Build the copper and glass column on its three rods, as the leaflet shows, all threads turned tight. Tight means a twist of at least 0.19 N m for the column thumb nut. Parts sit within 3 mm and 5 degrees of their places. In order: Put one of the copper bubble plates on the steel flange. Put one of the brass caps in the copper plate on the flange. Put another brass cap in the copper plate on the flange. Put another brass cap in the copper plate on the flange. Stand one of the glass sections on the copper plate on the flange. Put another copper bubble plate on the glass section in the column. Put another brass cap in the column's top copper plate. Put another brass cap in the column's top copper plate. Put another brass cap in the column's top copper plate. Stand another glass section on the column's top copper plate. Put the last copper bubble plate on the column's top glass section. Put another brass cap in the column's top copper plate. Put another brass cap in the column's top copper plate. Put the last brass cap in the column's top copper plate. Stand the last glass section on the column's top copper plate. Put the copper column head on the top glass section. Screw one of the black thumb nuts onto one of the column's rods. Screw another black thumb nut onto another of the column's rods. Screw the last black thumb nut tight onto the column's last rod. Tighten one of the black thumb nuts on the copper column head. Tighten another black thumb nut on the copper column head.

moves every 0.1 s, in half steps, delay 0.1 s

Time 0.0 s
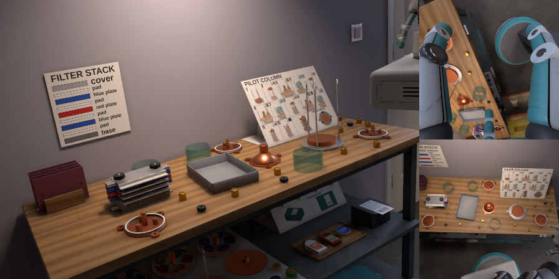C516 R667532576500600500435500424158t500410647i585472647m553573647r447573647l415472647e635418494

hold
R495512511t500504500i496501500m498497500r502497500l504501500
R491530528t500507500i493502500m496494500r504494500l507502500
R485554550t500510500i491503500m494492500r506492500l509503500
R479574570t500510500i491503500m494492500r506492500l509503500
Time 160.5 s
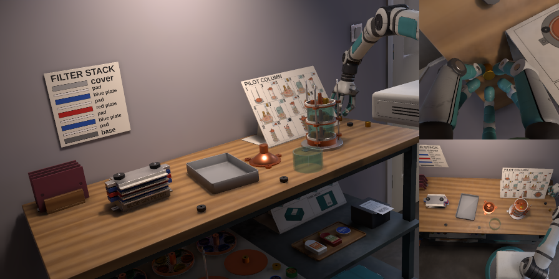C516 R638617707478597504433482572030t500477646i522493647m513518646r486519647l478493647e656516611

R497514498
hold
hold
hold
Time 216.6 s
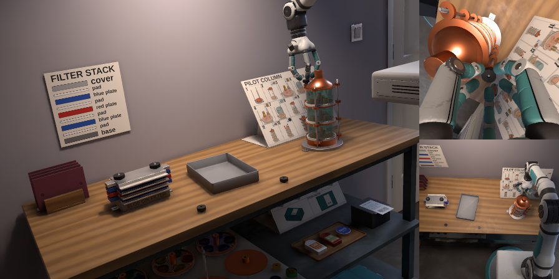C516 R585558641508599488484513598034t500475646i523492646m515521646r485520646l476492646e629449572

R503498499491394513500
R503498499491394513500
R503498499491394513500
R503498499491394513500
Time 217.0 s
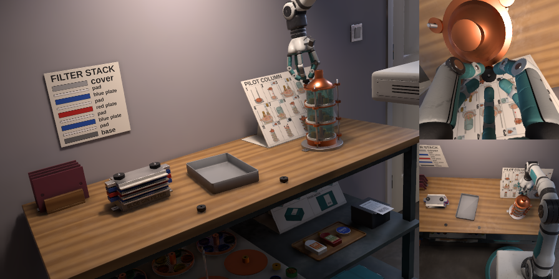C516 R585558641508599487419514557034t500475646i523492646m515521646r485520646l476492646e629449573

R503498499491394513500
R503498499491394513500
R503498499491394513500
R503498499493394515500
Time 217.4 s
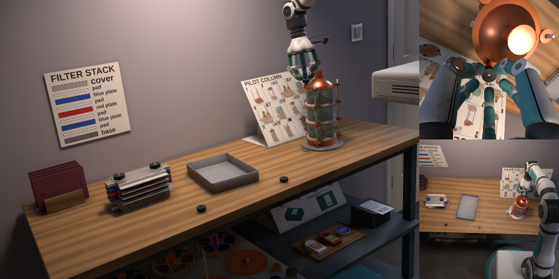C516 R585558641508599487402506481034t500475646i523492646m515521646r485520646l476492646e629449573

R503498499493394515500
R504498498491394513500
R504502498491392513500
R502506497491392513500
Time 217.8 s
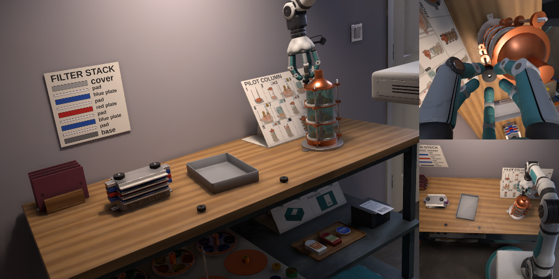C516 R585558641508599487445494417034t500475646i523492646m515521646r485520646l476492646e629449573

R502510497491394513500
R504514498491394513500
R505516496492410512500
R504508498496450507500
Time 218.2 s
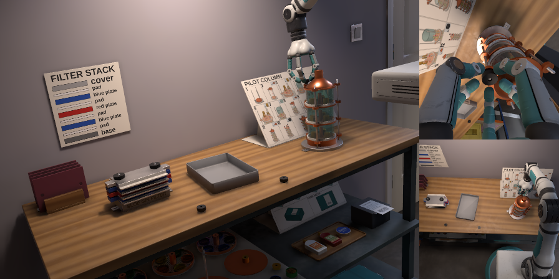C516 R585561640508599487520486403034t500475646i523492646m515521646r485520646l476492646e628450573

hold
hold
hold
Rt500502500i498501500m499498500r501499500l502501500
R504498498502502501500t500504500i496501500m497496500r502497500l504501500
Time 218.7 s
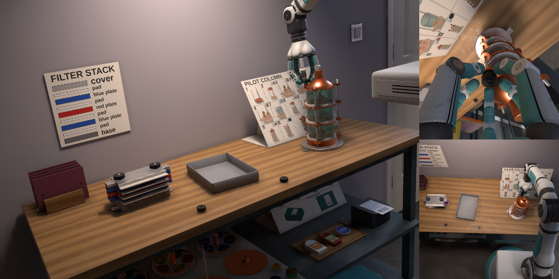C516 R585562640508599487533485407034t500475646i523492646m515521646r485520646l476492646e628450574

R504498498502506501500t500504500
R503498499501514498500t500504500i496501500m497496500r502497500l504501500
R503498499503548495500t500499500i499500500m500499500r500499500l501500500
R503498499507584490500t500506497i491503495m494492495r506492495l509503495
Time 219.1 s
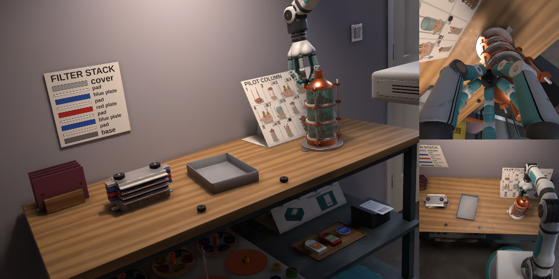C516 R585562640508599488524486404025t500479646i520493646m512517647r488517646l480494646e628450573

R503498499508600488500t500513493i482506489m489484488r511485489l518506489
R503498499509604487500t500518489i474509482m484478482r515479483l525508483
R503496499509604487500t500520487i471511478m481476478r517477480l529508479
R503496499509604487500t500520487i470511477m480476478r517477480l529507479
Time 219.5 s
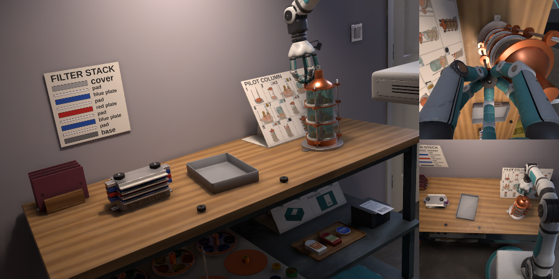C516 R585562640508599488452493413019t500482644i517493645m512514645r490514644l483496644e628450573

R503496499509606487500i470512477
R503496499507606485500l529506479
R503494499507604485500r516478481
R503494499509604487500
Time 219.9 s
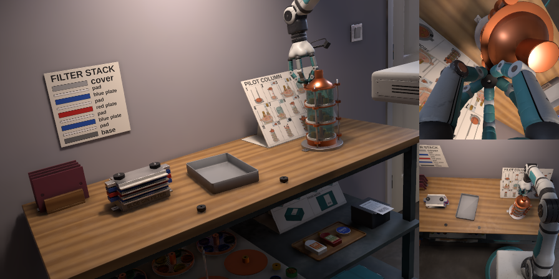C516 R585562640508599487404504472018t500482645i518493645m512512645r490513643l483496644e628450573

R503494499509606487500t500521486i469512476m479478479r516479483l529505479
R504494498509606487500
R504496498507604485500
R504496498507604485500i470511476m479480480
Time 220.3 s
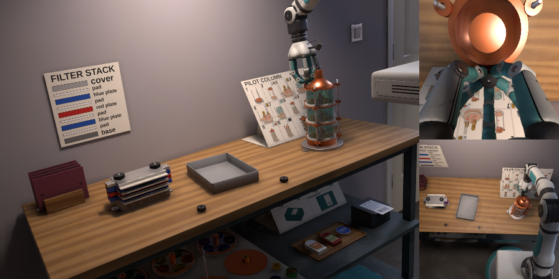C516 R585562640507599488413512548018t500482645i517493645m512512644r490513643l483495645e628449573

R504494498507606485500
R504494498507606485500i470511477m480481481r516480484l530505478
R504496498507604485500
R504496498507604485500i471510478m482481483r518481483l531506477
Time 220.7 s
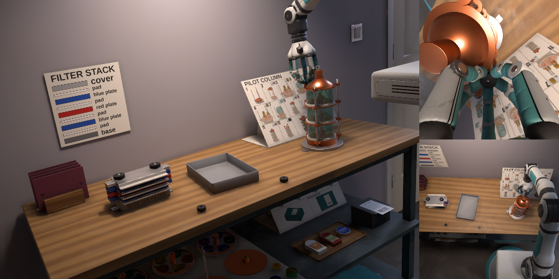C516 R585562640507599488473514595018t500481645i517494645m510512643r488512643l482494645e628449573

R504496498507606485500
R504496498507606485500
R504496498506604487500i472509479m485481484r520482482l531508476
R504496498506604487500i473508480m485480485
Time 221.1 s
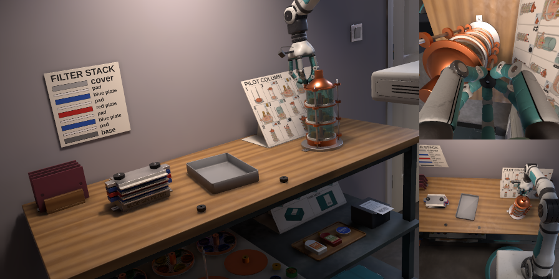C516 R585563641507599488549507587018t500482645i516494644m508513643r487512644l482493646e628449573

R504496498507606485500
R502496497507606485500m485479484r522481481l532508475
R502496497506604487500
R502496497506604487500m485478482r523479479l532508474
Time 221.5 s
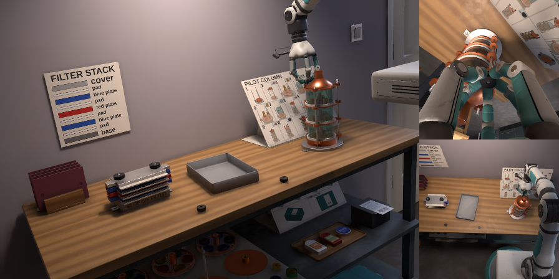C516 R585563640507599488596496527019t500483644i515493643m509514644r487513645l482494646e628449573

R502496497506606487500
R502496497506606487500i473510481m484477481r523478478l533507474
R501496498506604487500t500521486i473510480m483476480r523477477
R501496498505578489500
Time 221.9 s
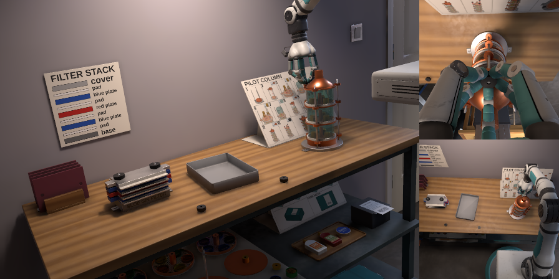C516 R585563640507599488587488451019t500483644i515493644m510514645r488514645l482495645e628449573

R501496498502536494500
hold
R503496499499500502500
hold
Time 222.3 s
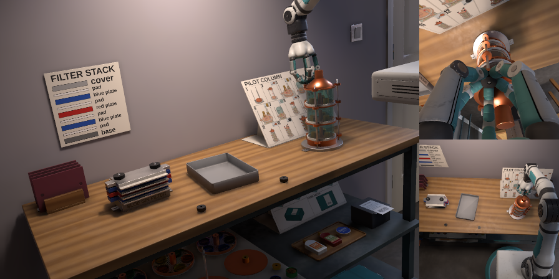C516 R585563640508599488571486431019t500484644i516493644m510514645r489514645l483496645e628450573

Rt499519488i474510481m482477480r520477478l531506476
R501494498t500509495i486505492m491488492r511488491l516503490
R501492498t500500499i499500500m500499500r501500500l501500500
R501486498499494502500t500499500i500499500m501500500r500501500l499500500
R500478500499482502500
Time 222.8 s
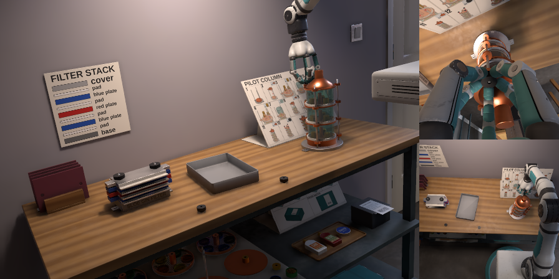C516 R585562640508599488571486431022t500482644i517493645m511515646r488516646l481495646e628450573

R502478501497454505500t500500499i499500499m500500499r500500499l500500499
R502486501493420510500t500498500i501500500m500501500r499502500l498499500
R503494499491400513500t500496502i505500501m502504501r498504501l496498501
R503498499491394513500t500495502i506500502m503504501r498504501l496498501
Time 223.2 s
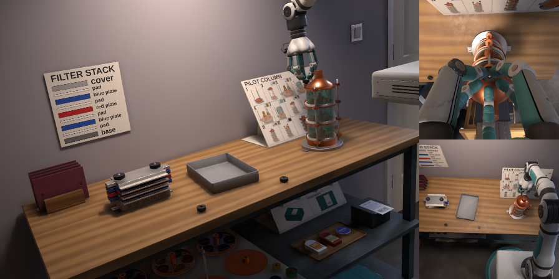C516 R584559641508599488594489468024t500481644i517492644m512516646r487517646l480495645e629449573

R503498499491394513500t500496502m503504501r498503501l497498501
R503498499491394513500t500497501i503500501
R504498498491394513500t500498501i502500501l498499501
R504500498491394513500
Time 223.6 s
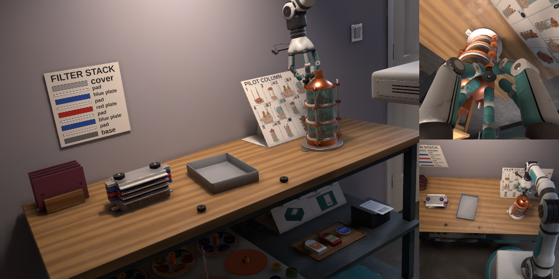C516 R584558641508599488589499545033t500476646i523492646m515520647r485520647l477493646e629449573

R503498499491394513500
R503498499491394513500
R503498499491394513500
R503498499491394513500
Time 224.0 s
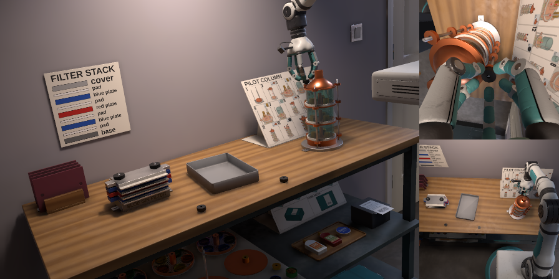C516 R584559641508599487530510595034t500475646i524492647m515520647r485520647l476492647e629449573

R503498499491394513500
R503498499491394513500
R503498499491394513500
R503498499491394513500
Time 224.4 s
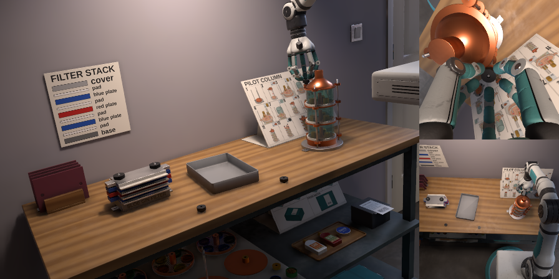C516 R584558641508599487453515587034t500475646i524492647m515520647r485520647l476492647e628449573

R503498499491394513500
R504498498490392515500
R504498498490392515500
R503498499493394515500
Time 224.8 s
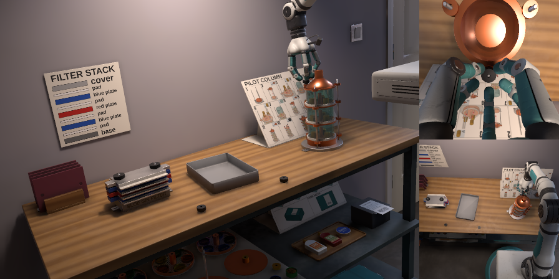C516 R585559641508599487404511526034t500475646i524492647m515520647r485520647l476492647e629449573

R503498499493394515500
R503498499491394513500
R503498499491394513500
R503498499493394515500
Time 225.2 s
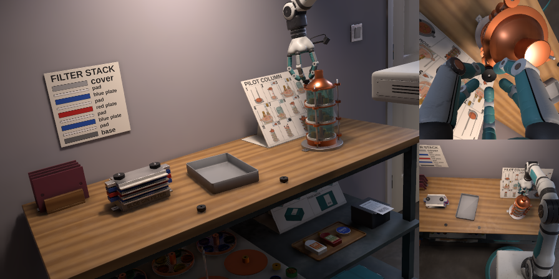C516 R585558641508599487414500450034t500475646i524492647m515520647r485520647l476492647e629449573

R504500498493394515500
R504504498491394513500
R504510498491394513500
R504514498491394513500
